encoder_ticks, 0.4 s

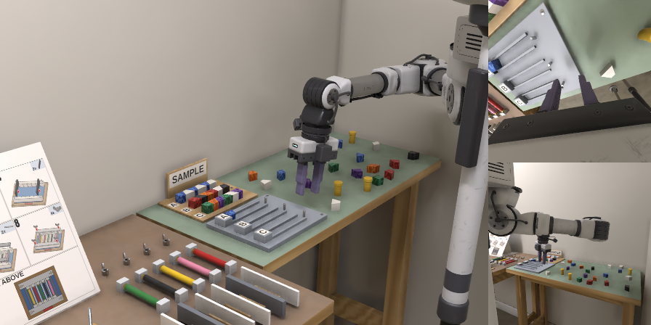R joints 40 83 -93 136 -97 85 97, 525 190 67, -2 13 -99, 0 -99 -13, 35. Torso joints 621. Base. Camera -589 1162 701, 76 -54 -36, -57 -82 1
2499,2997,985,3599,949,3012,3148,35,621,0,0,2048

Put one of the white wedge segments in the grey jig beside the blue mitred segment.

2582,3012,957,3671,933,3062,3542,35,621,0,0,2048
